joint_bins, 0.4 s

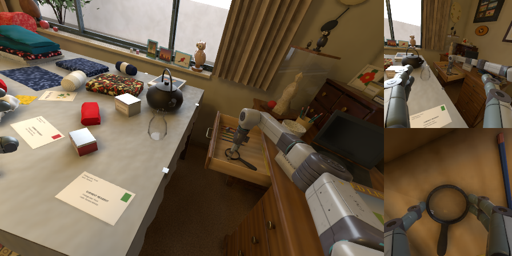R joints 85 64 -63 40 -100 83 -143, 642 -684 17, -1 0 -100, 45 -89 0, 79, tips 0 -50 145, 12 45 146, -12 47 147. L joints 59 39 -17 118 -75 56 -113, 551 49 425, 22 -97 -7, -96 -23 13, 126, tips 0 75 145, 12 -74 147, -12 -74 147. Torso joints 88. Camera 279 -53 585, 63 -53 -57, -52 -83 20

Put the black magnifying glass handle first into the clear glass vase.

128 128 128 128 128 128 128 123 128 148 126 128 113 126 128 109 126 128 128 128 128 128 128 128 255 128 128 128 128 128 128 128 128 128 128
